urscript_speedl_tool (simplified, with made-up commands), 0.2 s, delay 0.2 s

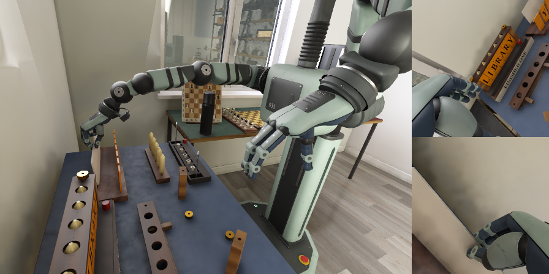R -337 348 618, 0 100 0, -91 0 -42, 0, tips 13 36 104, 19 46 105, 5 45 105, -9 34 51. L 125 154 264, -1 100 0, 99 1 17, 81, tips 13 10 103, 18 -89 104, 3 -89 105, -11 -90 102. Base. Camera 463, 4 41 91, 99 -10 0

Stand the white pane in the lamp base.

right: speedl(in_tool([-0.003, -0.010, -0.087, -0.04, -0.01, 0.00]), a=5)
right: rq_move(255)
right: set_thumb([0.000, 0.000, 0.000])
right: set_index([0.000, 0.000, 0.000])
right: set_middle([0.000, 0.000, 0.000])
right: set_ring([0.000, 0.000, 0.000])
left: speedl(in_tool([0.000, 0.000, 0.000, 0.00, 0.00, 0.00]), a=5)
left: rq_move(0)
left: set_thumb([0.000, 0.000, 0.000])
left: set_index([0.000, 0.000, 0.000])
left: set_middle([0.000, 0.000, 0.000])
left: set_ring([0.000, 0.000, 0.000])
set_base([0.000, 0.000, 0.00])
